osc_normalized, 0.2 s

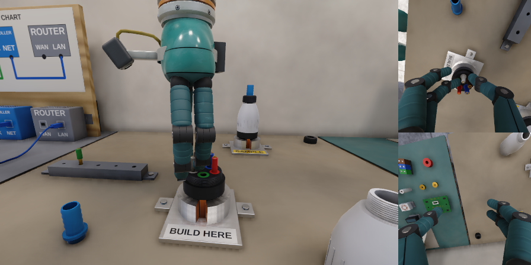R 449 -309 1060, 0 -1 -100, 13 99 -1, 83, tips 0 -51 145, 12 49 147, -12 50 147. L 401 43 931, 0 1 -100, 96 28 0, 21, tips 0 15 145, 12 -31 146, -12 -14 146. Base. Head 6 14. Camera 196 9 1014, 96 9 -25, 10 -100 0

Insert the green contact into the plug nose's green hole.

[0.000, 0.000, 0.000, 0.000, 0.000, 0.000, -0.32, 0.000, 0.000, 0.000, 0.000, 0.000, 0.000, 0.000, 0.000, 0.000, 0.006, 0.013, 0.117, 0.000, 0.000, 0.000, 0.66, 0.000, 0.000, 0.000, 0.000, 0.000, 0.000, 0.000, 0.000, 0.000, 0.000, 0.000, 0.000, 0.000, 0.000]
